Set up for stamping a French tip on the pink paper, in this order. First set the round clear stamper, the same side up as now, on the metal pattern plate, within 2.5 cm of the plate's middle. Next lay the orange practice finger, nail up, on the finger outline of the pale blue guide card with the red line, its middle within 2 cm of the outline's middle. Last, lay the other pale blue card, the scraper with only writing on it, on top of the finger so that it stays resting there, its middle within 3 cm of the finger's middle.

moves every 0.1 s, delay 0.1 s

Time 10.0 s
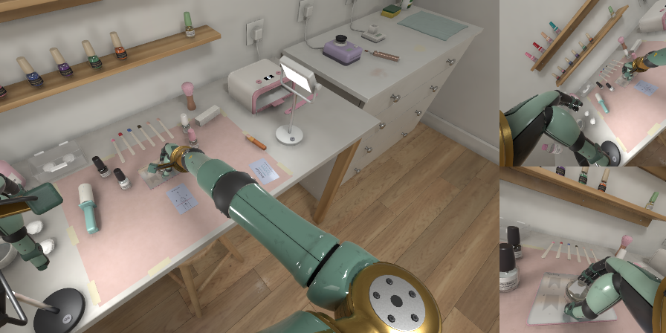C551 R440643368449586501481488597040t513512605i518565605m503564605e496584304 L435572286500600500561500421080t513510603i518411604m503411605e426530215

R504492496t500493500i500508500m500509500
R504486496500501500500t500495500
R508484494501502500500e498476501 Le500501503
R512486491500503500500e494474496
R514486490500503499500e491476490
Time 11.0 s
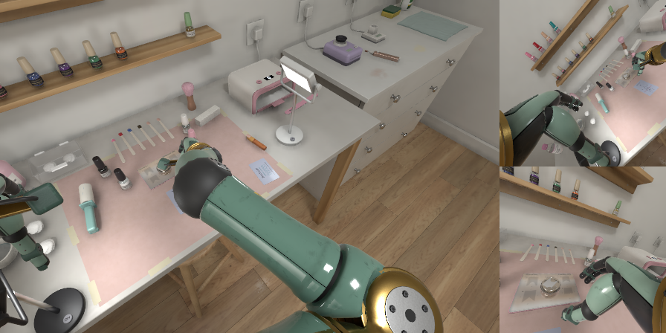C551 R457632364452587513501486599056t513505605i518573605m503573605e487564294 L435572286500600500561500421080t513510603i518411604m503411605e426530215

R541502513500518497500e506497507
R540502517500518497500
R538501521500518497500
R537500523500518498500
R536500524500518498500
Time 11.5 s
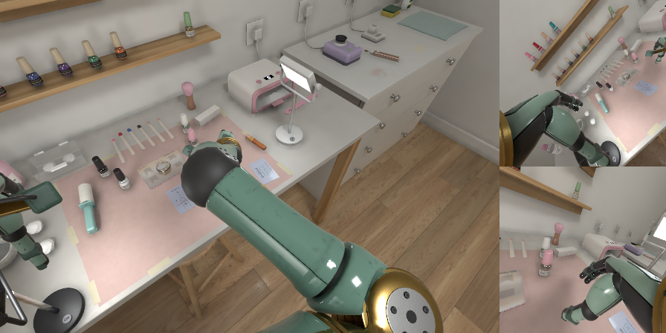C551 R477632372463589526530485594056t513505605i518573605m503573605e489562297 L435572286500600500561500421080t513510603i518411604m503411605e426530215

R536500525500518497500
R536502526500518497500
R535504526500517497500
R533507525500517497500
R528510520500514498500
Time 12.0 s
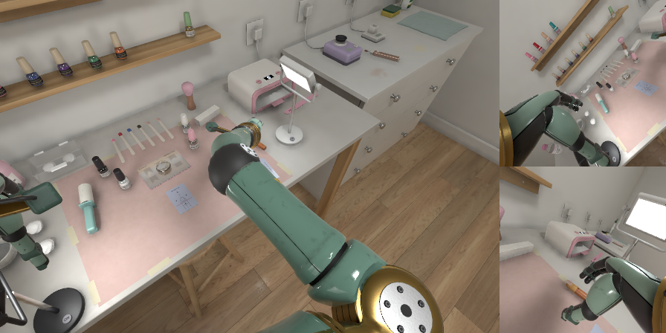C551 R499634389479591536561484577056t513505605i518573605m503573605e495570305 L435572286500600500561500421080t513510603i518411604m503411605e426530215

R517513511500508499500
R507513503501504499500
hold
R500501497
hold
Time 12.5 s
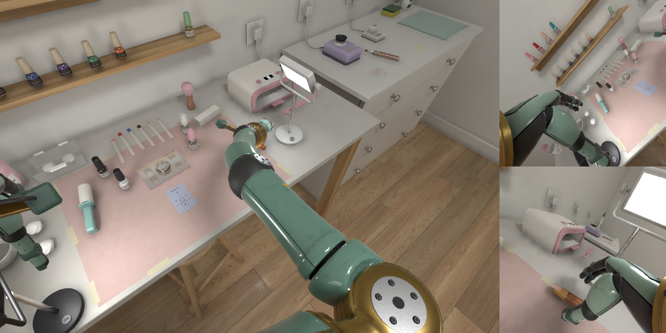C551 R505639393485591538569482570056t513505605i518573605m503573605e501580309 L435571286500600500561500421080t513510603i518411604m503411605e426530215

hold
Rt500505500i500495500m500494500
R500501499499499500500t500511500i500489500m500488500
R499503500499498500500t500511500i500488500m500488500
R499504500t500510500i500495500m500495500
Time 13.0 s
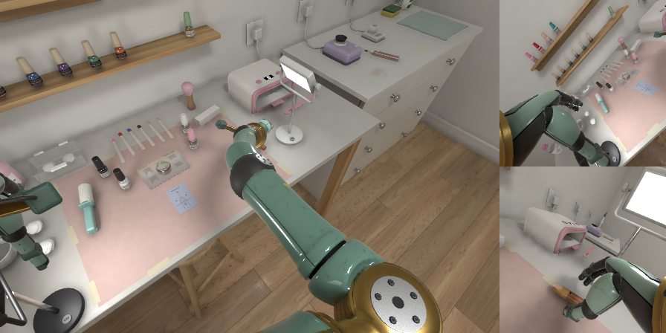C551 R505640394485591537569483571042t513511605i518566606m503565605e502581310 L435571286500600500561500421080t513510603i518411604m503411605e426530215

R499504499t500503500i500495500m500496500
R500504498t500503500i500497500
R501504497t500505499i500494499m500497499
R501504497t500502500i500499500m500499500
R501505497
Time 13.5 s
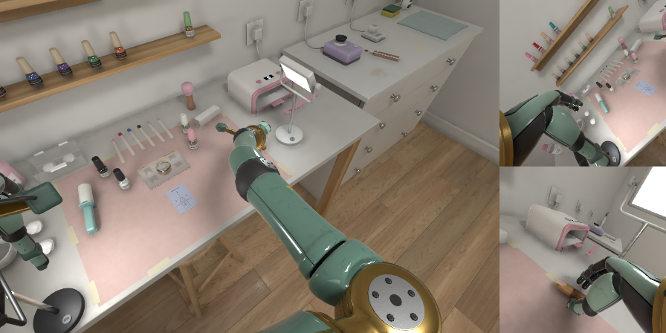C551 R505643394484592537568483571027t513519604i518558605m503559605e504584311 L435571286500600500561500421080t513510603i518411604m503411605e426530215

R500503497
R501499497
hold
hold
hold
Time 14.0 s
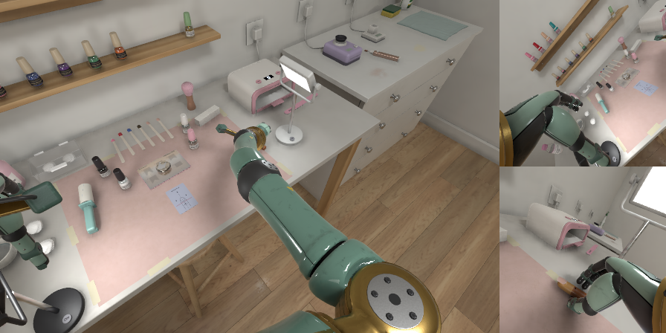C551 R505644395484592537568483571027t513520605i518559606m503559605e504585311 L435572286500600500561500421080t513510603i518411604m503411605e426530215

hold
hold
Rt500501500i500498500m500498500
Rt500505500i500494500m500495500
hold
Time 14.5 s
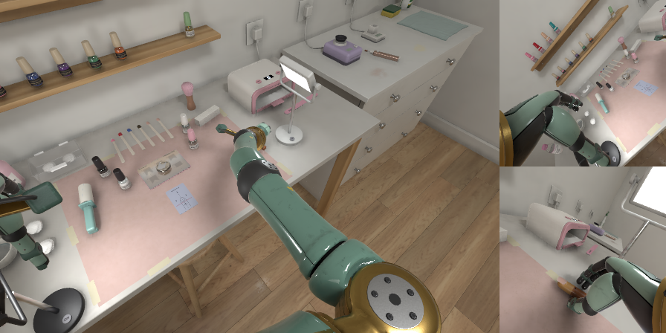C551 R505644395484592537568483571026t513520605i518558606m503558605e504585311 L435572286500600500561500421080t513510603i518411604m503411605e426530215

Rt500505500i500494500m500495500
Rt500505500i500494500m500495500
Rt500505500i500494500m500495500
R500498497t500505500i500494500m500495500
Rt499500500i500499500m500494500
